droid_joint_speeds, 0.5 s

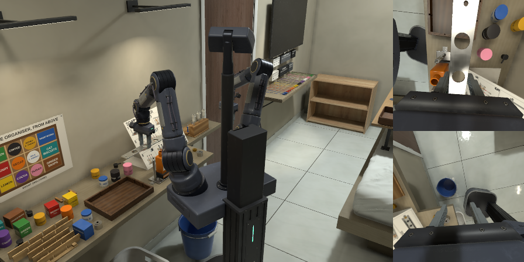R joints 24 13 10 104 -25 61 74, 402 -358 196, 0 1 -100, -97 -23 0, 55. L joints -49 27 -51 107 0 55 113, 420 189 194, 0 1 -100, 93 36 1, 43. Torso joints 582. Base. Camera -1052 829 982, 76 -50 -41, -56 -83 -2

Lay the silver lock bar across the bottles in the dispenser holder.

[0.00, 0.00, 0.00, 0.00, 0.00, 0.00, 0.00, 0.50, -0.42, 0.22, 0.17, -0.09, 0.15, 0.09, 0.50, 0.70, 0.000, 0.000, 0.000, 0.000]
